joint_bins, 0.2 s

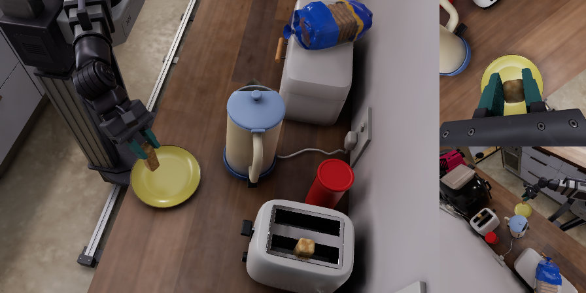R joints 66 28 29 29 -56 -44, 348 -481 177, 60 -35 -72, -51 -86 0, 28. Torso joints 739. Base. Camera 593 -875 878, -10 52 -85, 98 19 0

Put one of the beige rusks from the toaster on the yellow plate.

128 128 128 129 128 128 67 112 128 128 128
